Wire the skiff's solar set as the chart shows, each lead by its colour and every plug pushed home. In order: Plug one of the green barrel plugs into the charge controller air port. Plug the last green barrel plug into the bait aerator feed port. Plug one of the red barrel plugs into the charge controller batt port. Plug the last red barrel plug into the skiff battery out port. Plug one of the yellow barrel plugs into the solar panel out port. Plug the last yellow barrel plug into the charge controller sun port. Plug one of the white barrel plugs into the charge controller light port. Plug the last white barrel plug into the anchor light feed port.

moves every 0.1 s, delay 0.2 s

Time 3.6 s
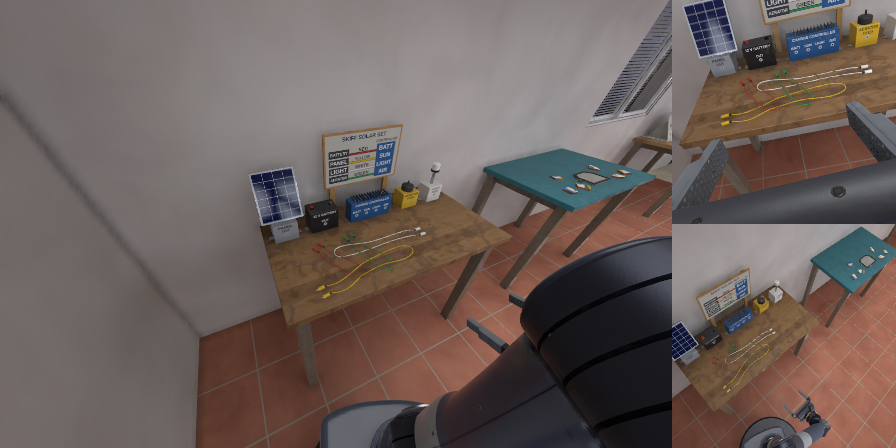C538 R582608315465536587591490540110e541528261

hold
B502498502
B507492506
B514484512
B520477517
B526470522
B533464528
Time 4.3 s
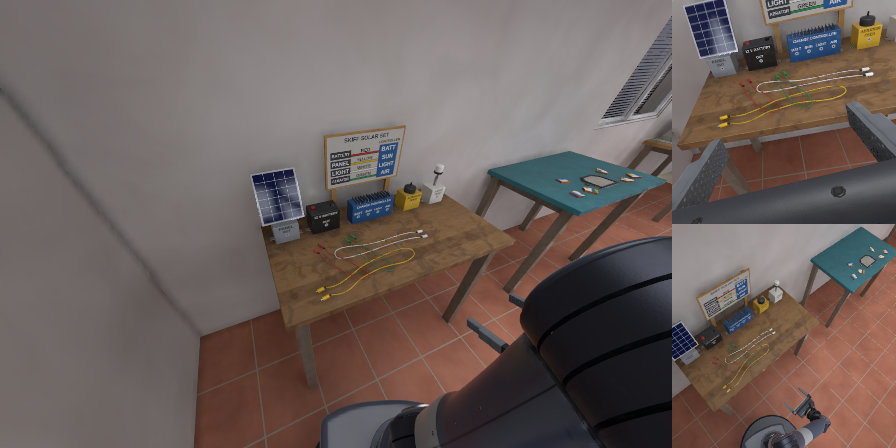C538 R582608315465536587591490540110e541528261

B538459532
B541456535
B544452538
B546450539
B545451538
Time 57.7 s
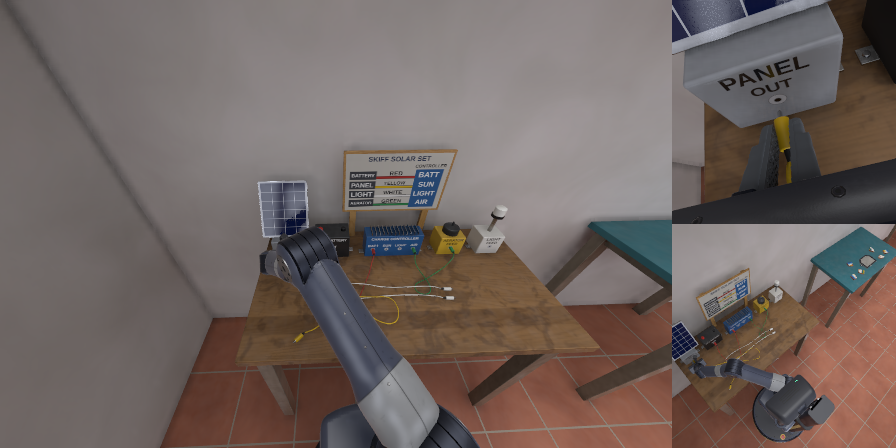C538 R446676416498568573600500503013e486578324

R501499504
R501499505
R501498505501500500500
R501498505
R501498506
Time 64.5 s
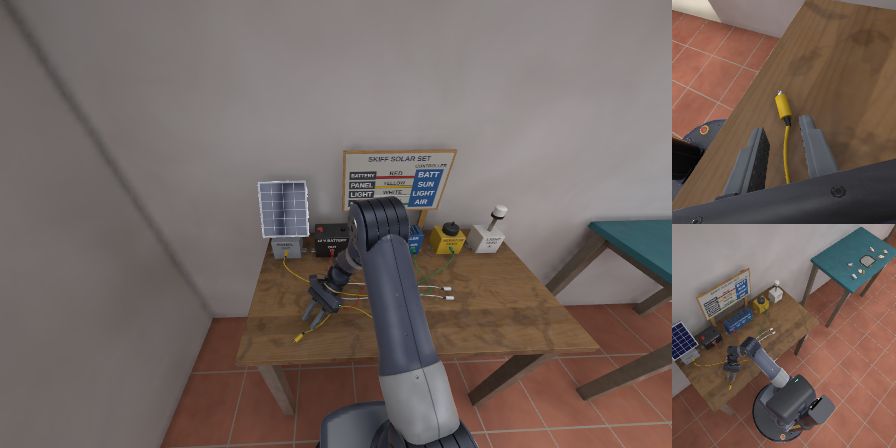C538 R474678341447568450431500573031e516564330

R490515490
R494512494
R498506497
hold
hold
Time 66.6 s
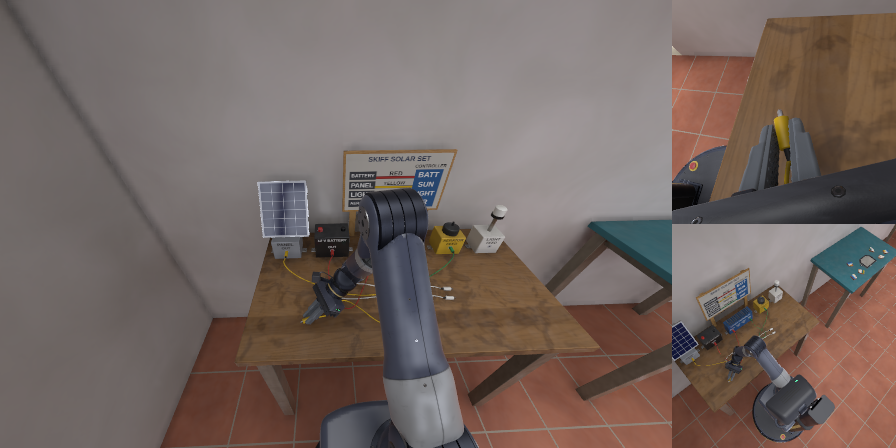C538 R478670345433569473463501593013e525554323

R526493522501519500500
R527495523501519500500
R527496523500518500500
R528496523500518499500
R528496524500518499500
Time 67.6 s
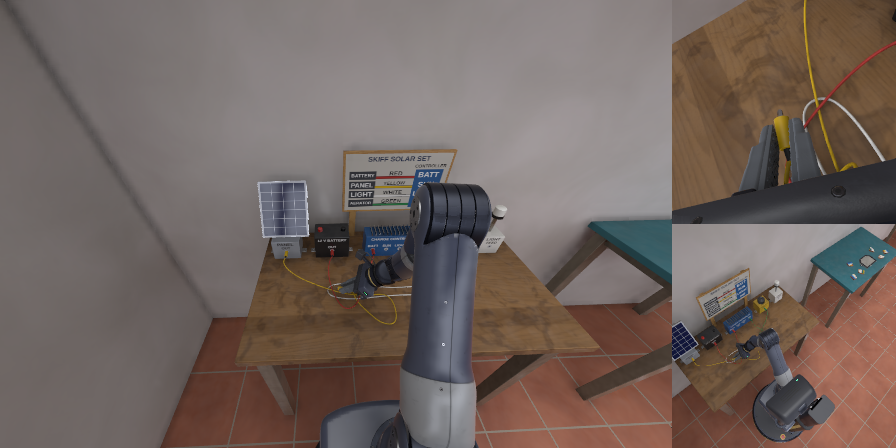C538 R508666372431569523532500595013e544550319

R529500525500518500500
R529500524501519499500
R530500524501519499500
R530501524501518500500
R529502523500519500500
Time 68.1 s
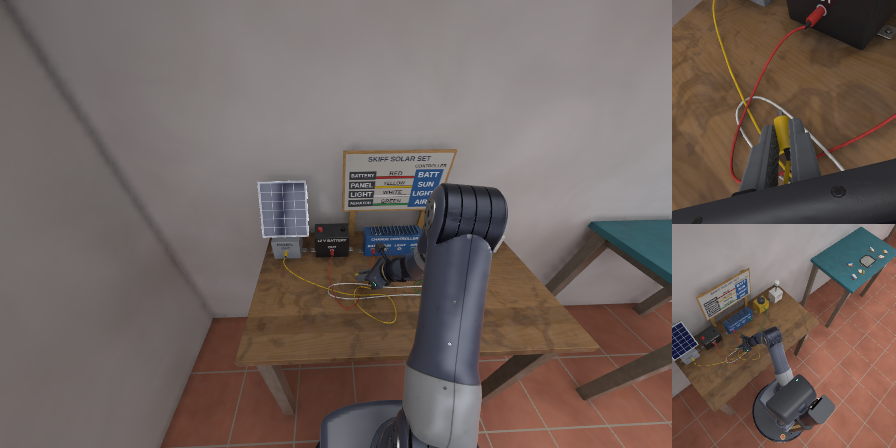C538 R524666385443569545562500578013e549551319

R528502523500519500500
R527501523501518500500
R527502523501518499500
R527503523501519499500
R526504522500519500500
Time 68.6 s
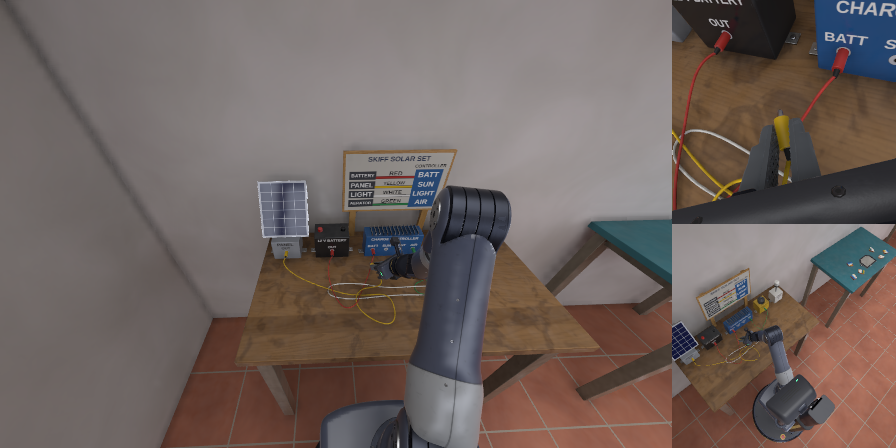C538 R539668398462568562585500552013e551553321

R524505522500518500500
R523506522500519500500
R520508522500519500500
R517510522499518500500
R513511520499515500500
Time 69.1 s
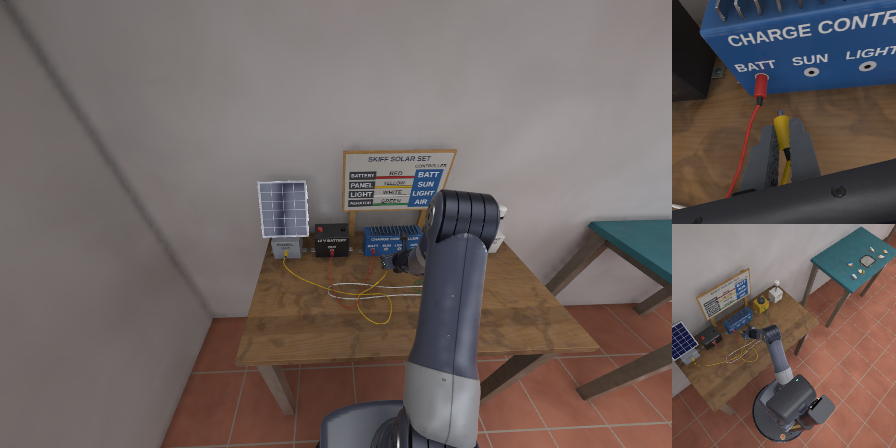C538 R552671411486569571598500519013e551558326

R508512517500510500500
R503509511501505499500
R501503505
hold
hold
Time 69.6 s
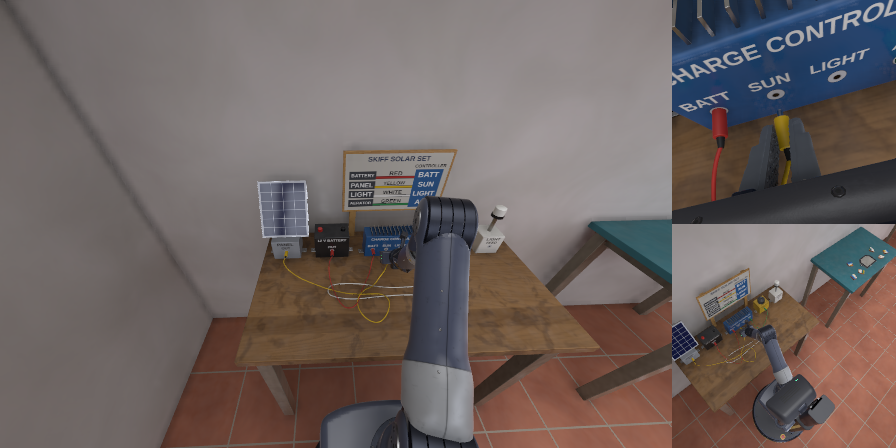C538 R556677418498569572600500503013e549564332

hold
R500499500
R500498502
R500498504
R500498504
R500499504
R500499504
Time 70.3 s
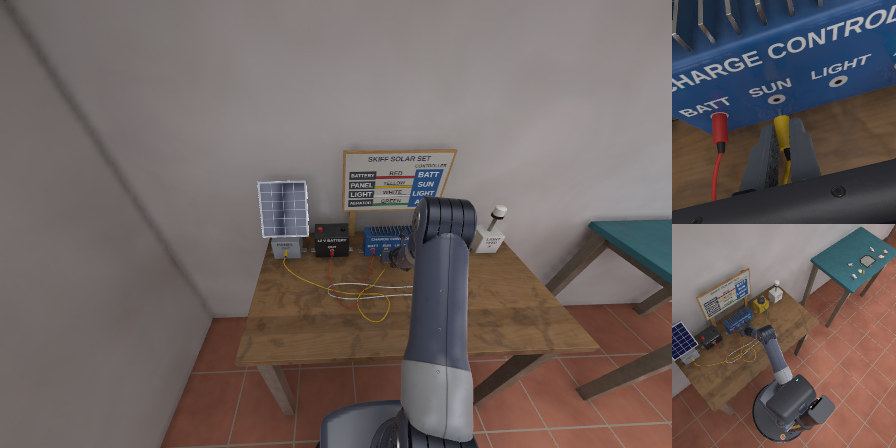C538 R556676420498569572600500503013e549564332

R500499505
R500499505
R500500505
R500499506
R500499506
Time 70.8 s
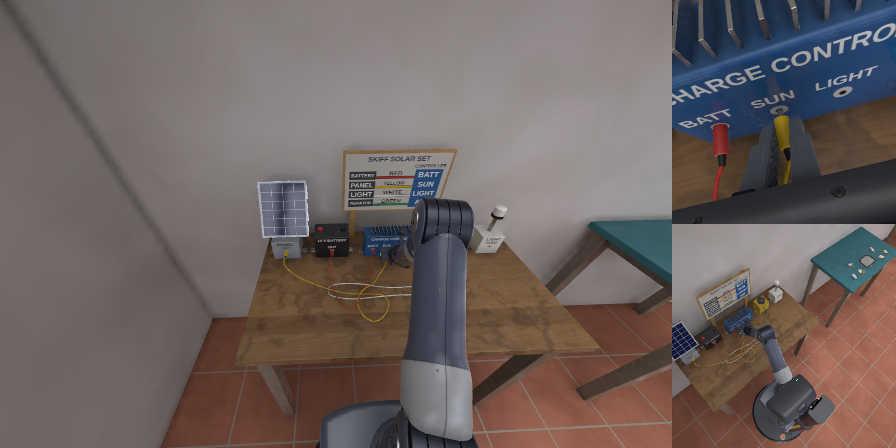C538 R555676423498569572600500503013e549566333

R500499508
R500499509
R500499511
R500499512
R500498511
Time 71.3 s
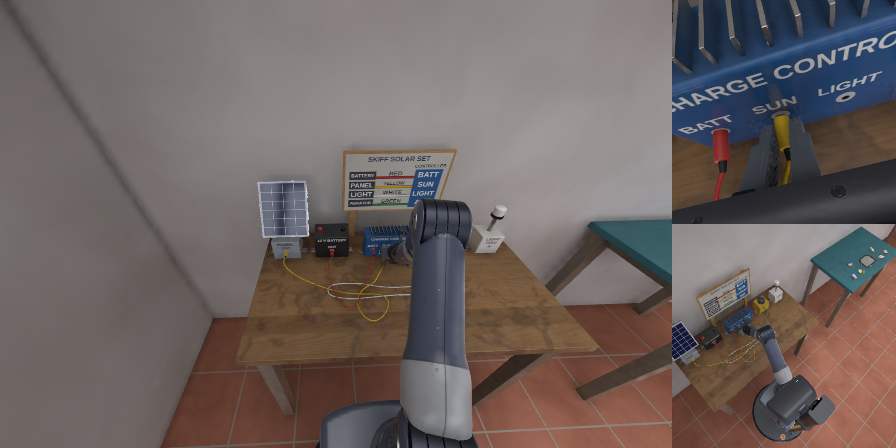C538 R555676425498570572600500503013e549567334

R500498514
R500499501
R500499500502500500500
hold
hold
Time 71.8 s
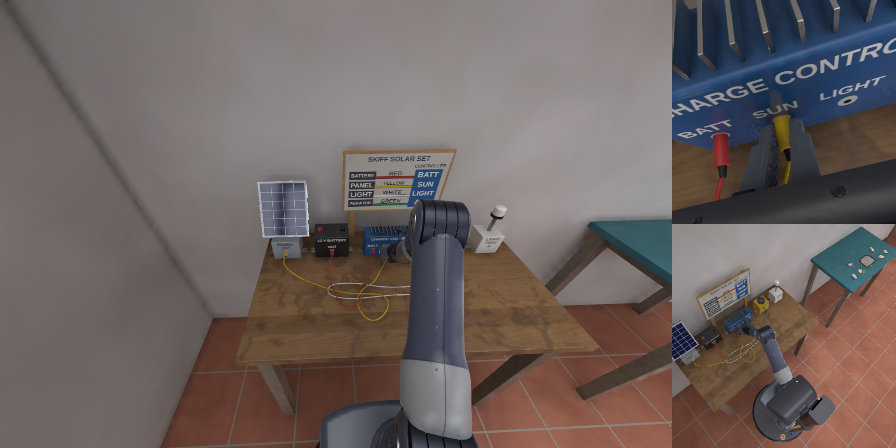C538 R555677425498569572600500503013e548566334

hold
hold
R501498500501500501500
R500498499
hold
hold
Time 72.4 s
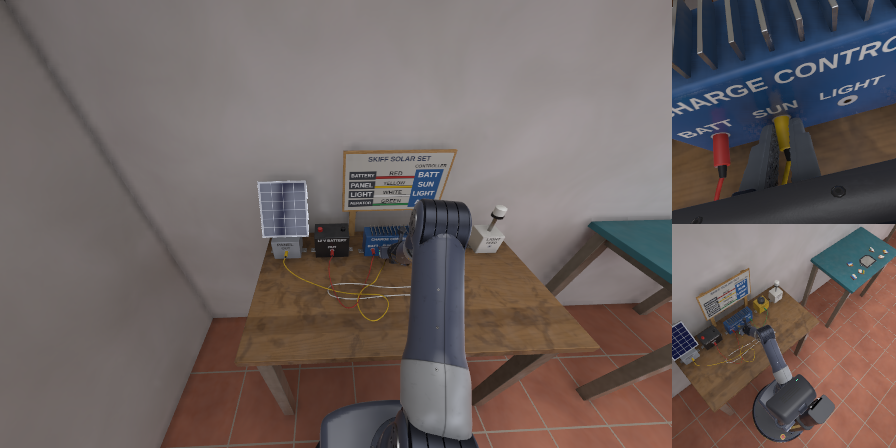C538 R555677425497569572600500503013e549566334

R500498499501500500518
hold
hold
hold
R501499498
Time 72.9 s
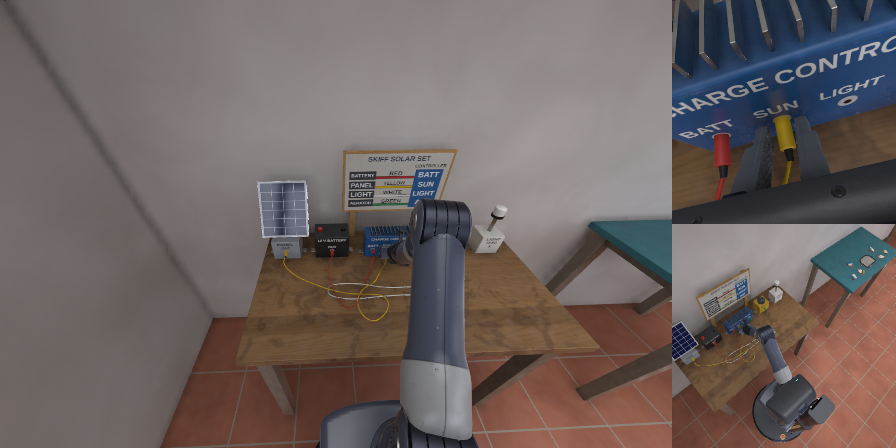C538 R555676425497569573600500503031e549566334

R501495496499500500500
R501490493497501500500
R503486490497506501500
R505484489497511501500
R505488491497511500500
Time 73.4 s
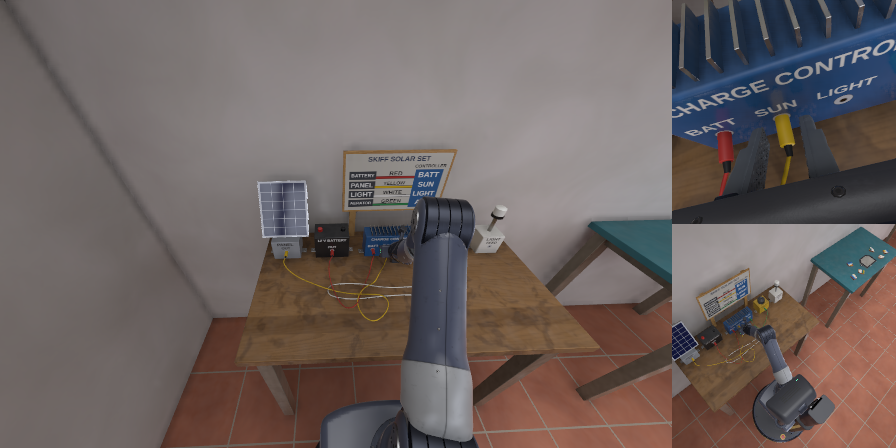C538 R556673422500571571600501499031e548563331

R504493494498508500500
R503497494498506500500
R503496495499506500500
R504495495500506500500
R504495495500506500500
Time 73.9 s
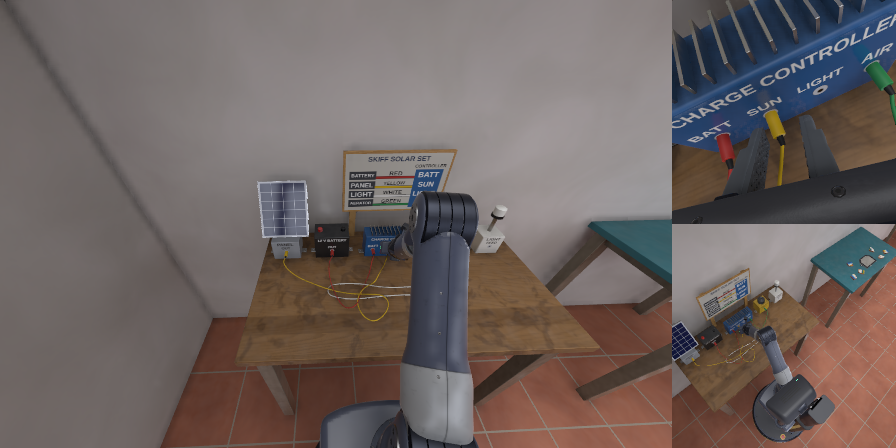C538 R558669419510574567599501484031e545558328

R508494491500510499500
R512492486500516498500
R516492482500519498500
R518493481501519498500
R520494480502518498500
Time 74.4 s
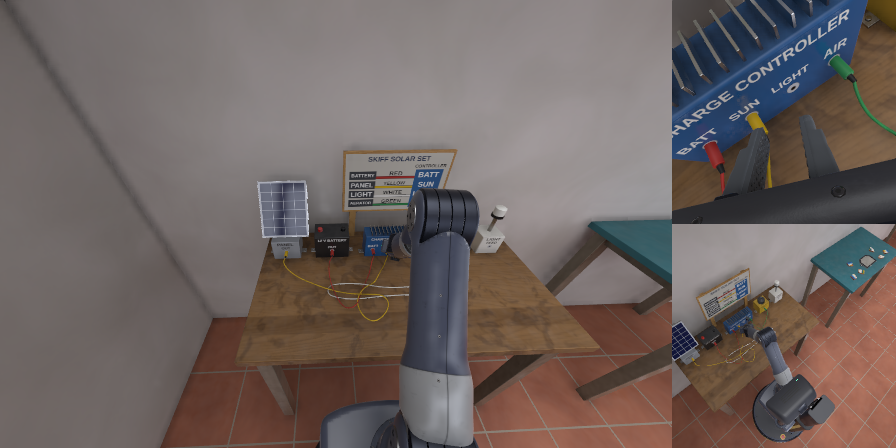C538 R563665414526574562592499462031e543555325

R521496480503518497500
R521498480503518498500
R521499480503519498500
R521500480503519498500
R520501481502518499500
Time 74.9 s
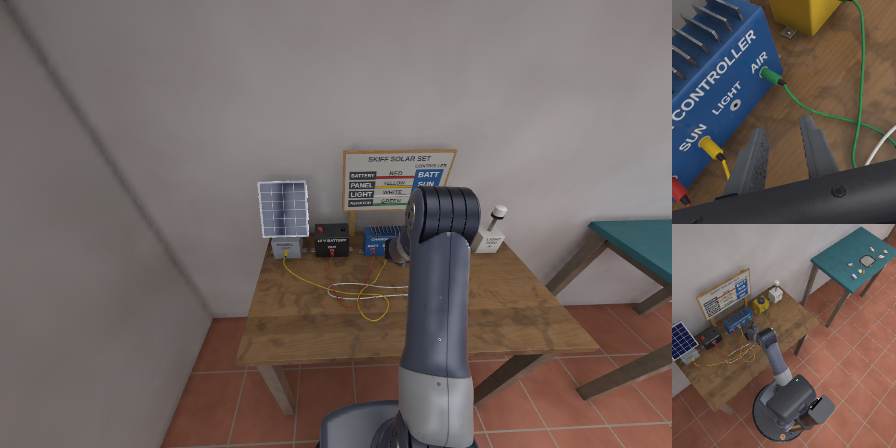C538 R575664403549569553574499433031e542553323

R521502481502518499500
R521504480502519499500
R520505480501519499500
R519505481500519499500
R519506483500518499500
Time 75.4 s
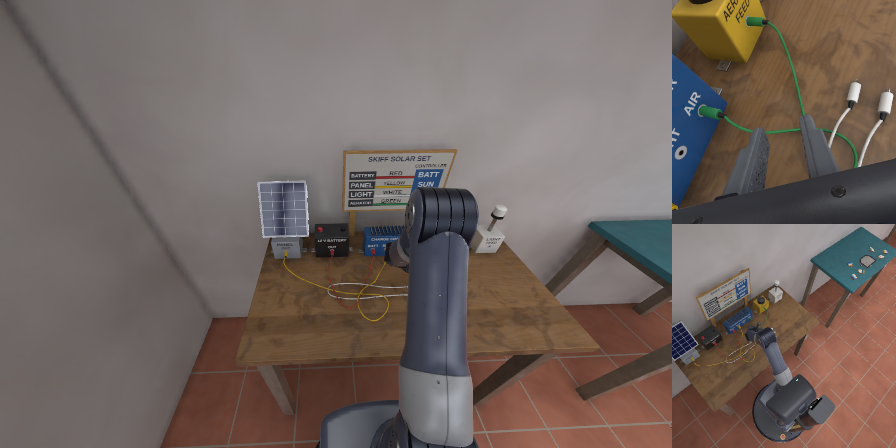C538 R586666393566567535546501411031e542556325

R518508483499518499500
R516510484499519500500
R515513486500519500500
R513516489500516499500
R511519492500513499500
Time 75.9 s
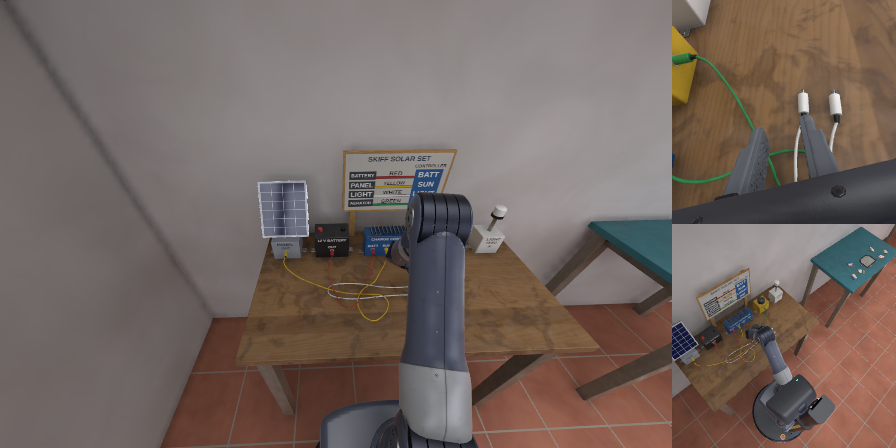C538 R595671384574566509513500401031e545562331

R507514496500507500500
hold
hold
R510504499
R520510500501501500500
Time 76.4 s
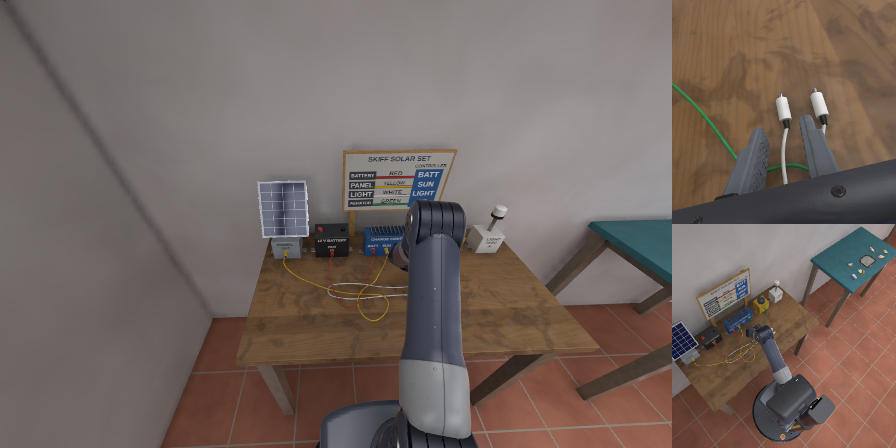C538 R598677382575566500501500400031e547568335

R523515500
R520516500
R514515499
R508512499
R504506499
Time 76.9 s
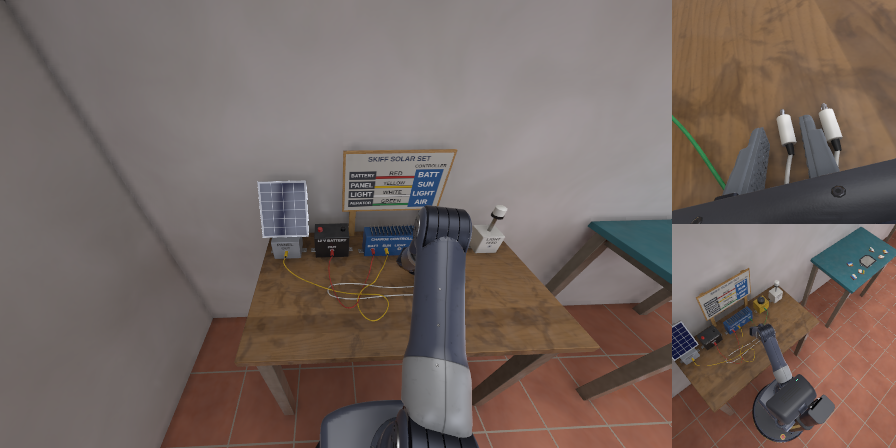C538 R608684383575566500499500400031e554574338

hold
hold
R500500499500500501470
hold
hold
hold
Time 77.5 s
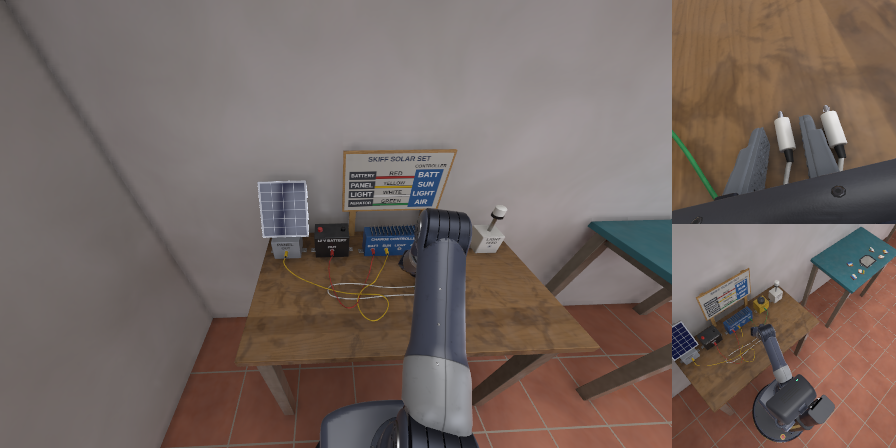C538 R609686383575566500499500400024e555575338

hold
hold
R500495500500498500500
R500486501499494500500
R498478502498490500500
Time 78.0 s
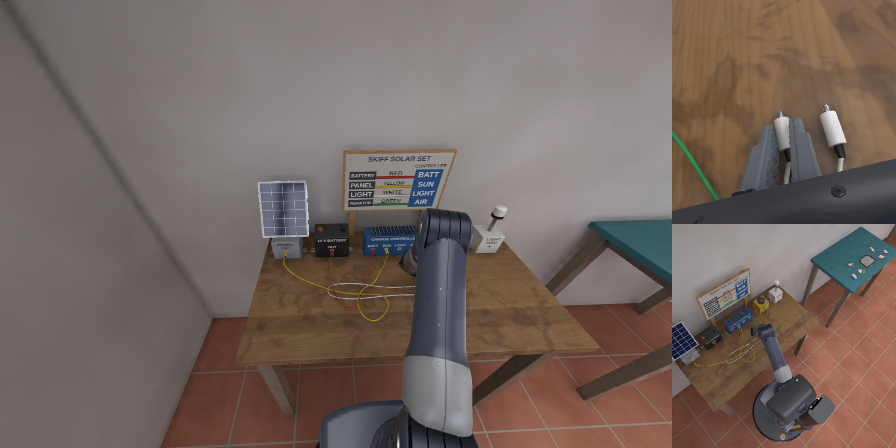C538 R609685383575566501501500400013e554575338

R496477504497486499500
R493480506497483499500
R491482508497482499500
R488485509497482499500
R485488511497482499500
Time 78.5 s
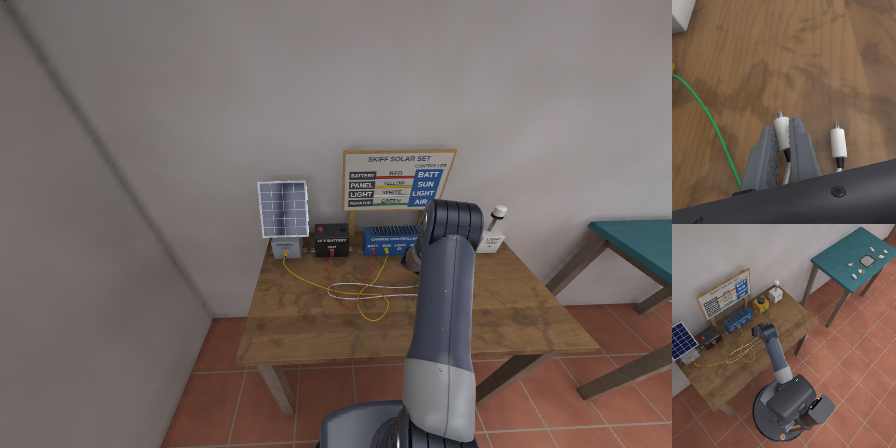C538 R606675386573566517527495404013e553564331

R483490512497482499500
R482492513497482499500
R482494513497482498500
R481495514498482498500
R481497514498482498500
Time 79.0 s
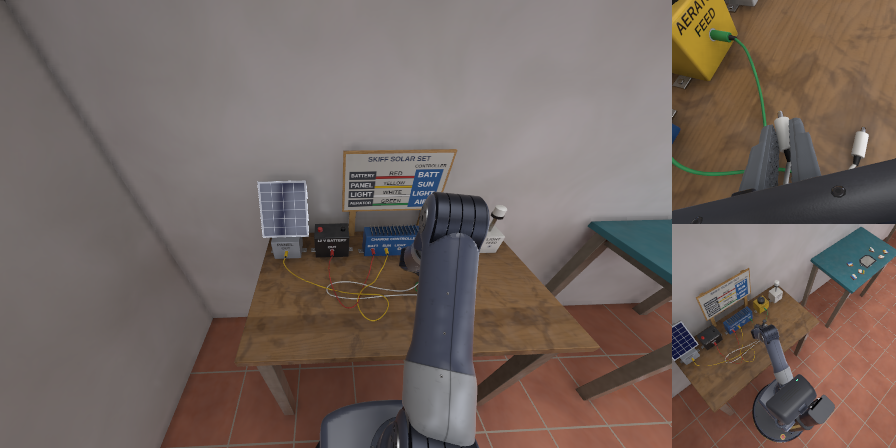C538 R597670393566566537557488419013e550559327

R481498513498482498500
R481499514498482497500
R481500514499482497500
R481500514499482498500
R481501514499482498500
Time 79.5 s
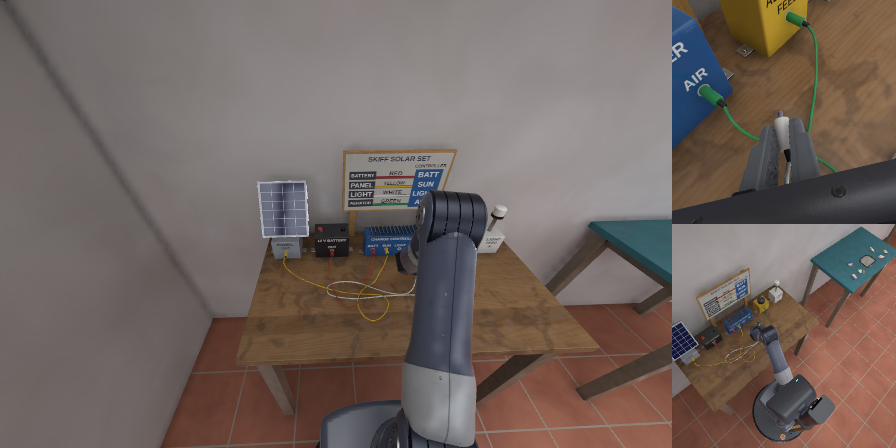C538 R586669401553564555580481443013e548558327

R482501514499482497500
R482502515499482497500
R483503516499482497500
R484505516499482497500
R486507516498482496500
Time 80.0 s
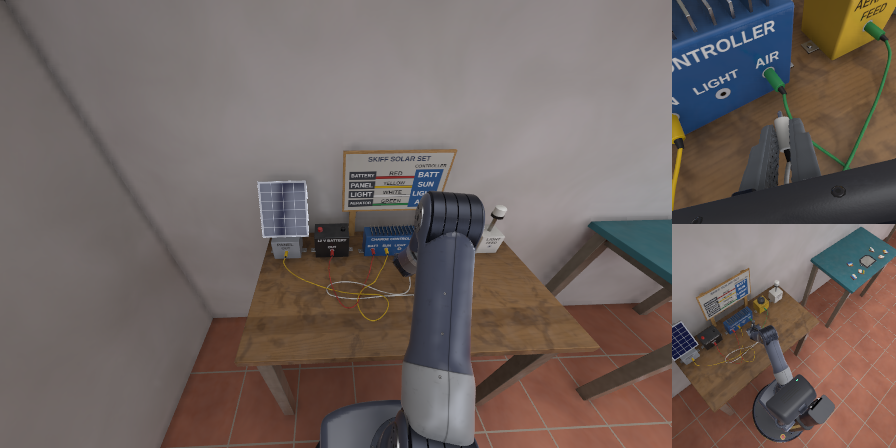C538 R576671410536563569593475474013e548559328

R489508516499483495500
R492509515499486496500
R495508514500490499500
R497506510501494500500
R499502504501497500500
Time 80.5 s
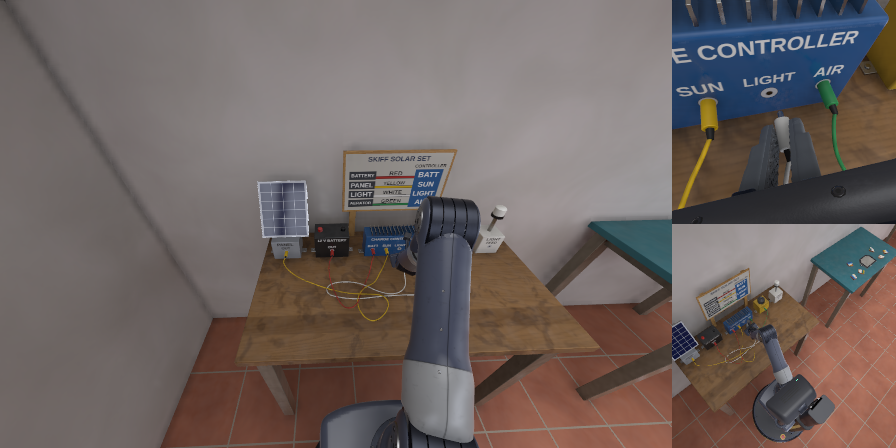C538 R571676418520563575595469501013e551565332

R499500500
hold
hold
R500499500
R500498503
R500498504
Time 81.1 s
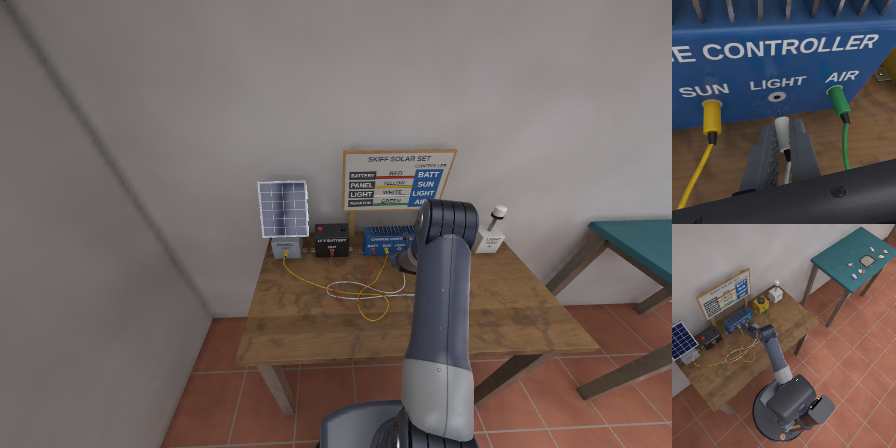C538 R570676419518563576595469503013e551566333

R500498504
R499498504
R499499505
R500499505
R500499504
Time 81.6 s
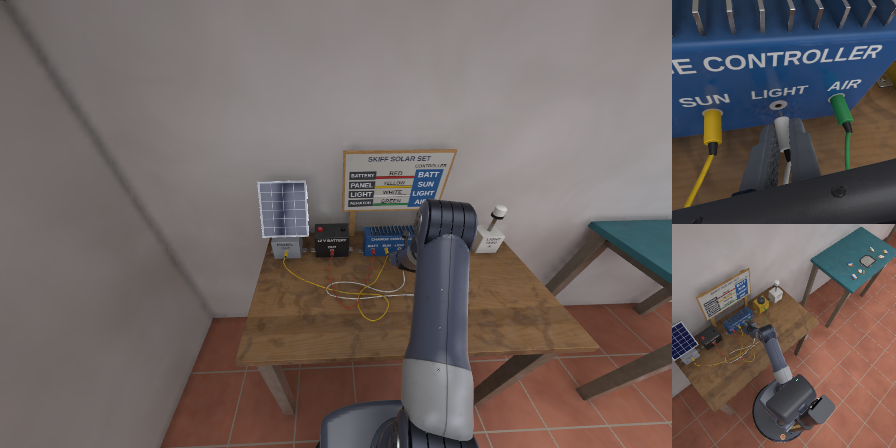C538 R570676422518563576595469503013e551567334

R500499504
R500498506
R500498507
R500499508
R500499509
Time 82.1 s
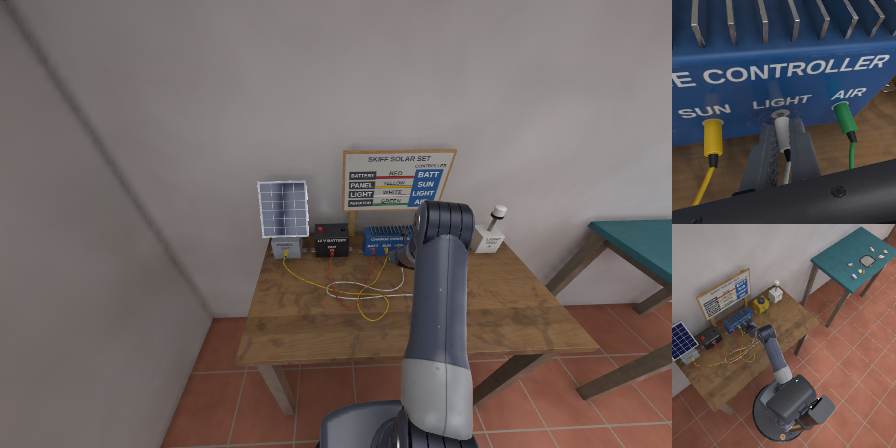C538 R570676425518564575595469503013e551568335

R500499511
R500499511
R500498512
R500500501500500500500
R500499501502500500500
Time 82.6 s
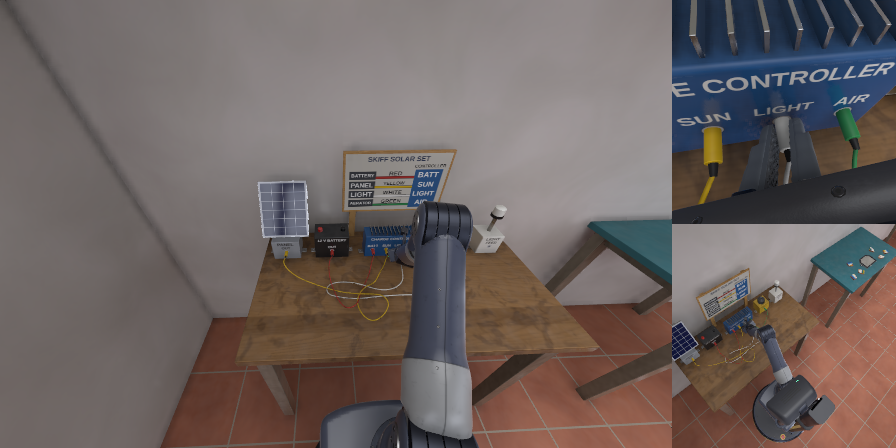C538 R570676427518564575595469503013e551569336

hold
R500499501
hold
hold
R500498501
R500498500501499500500
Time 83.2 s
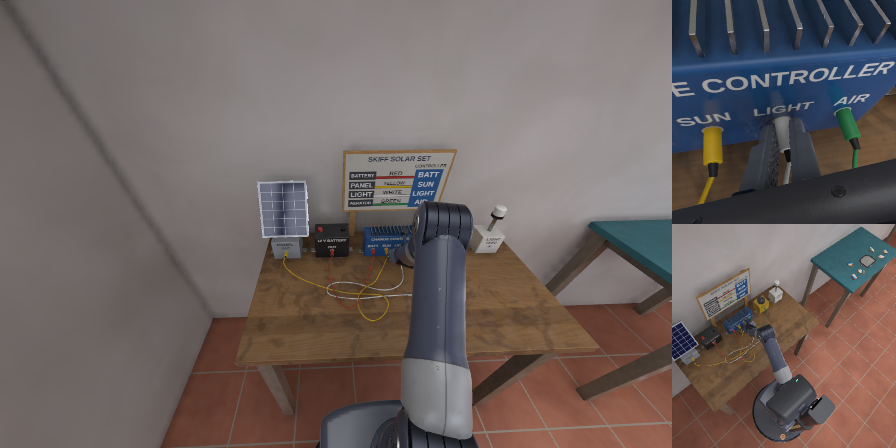C538 R570676426518563575595469503013e551569335

R500498499
hold
hold
R500498499501500499518
hold
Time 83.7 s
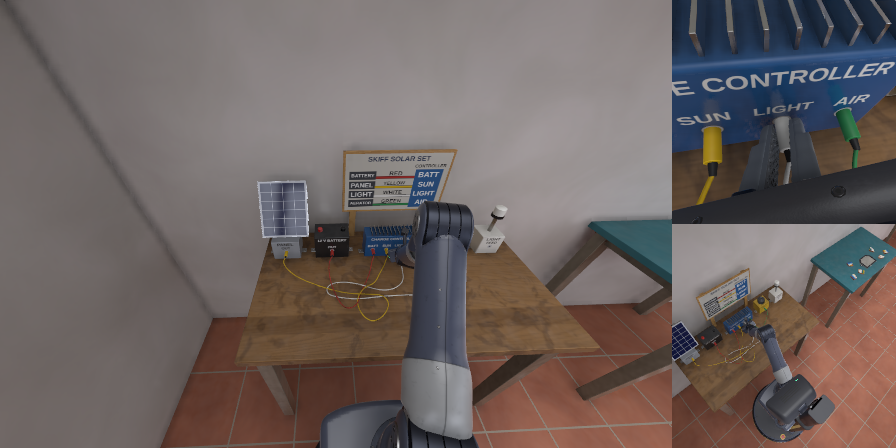C538 R570676426517563576595470503013e551568335

hold
hold
hold
hold
R500493494
R500481487
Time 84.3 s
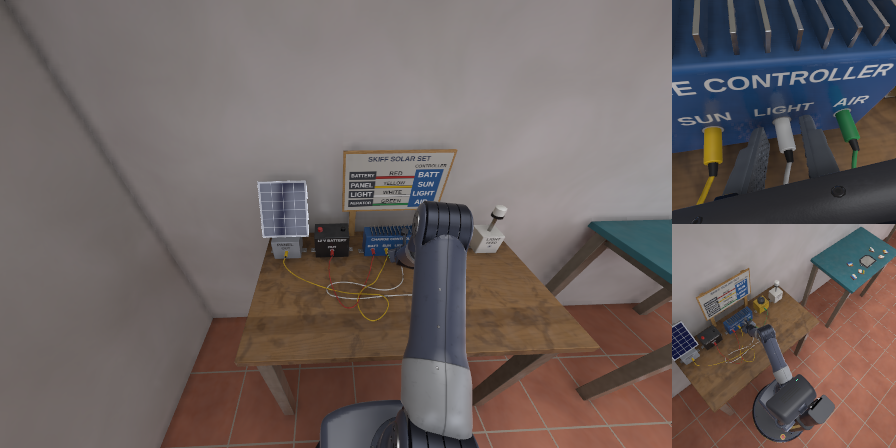C538 R570676426518562576595469503031e551568335

R501471478
R501466470
R501468467
R501473469
R501483479
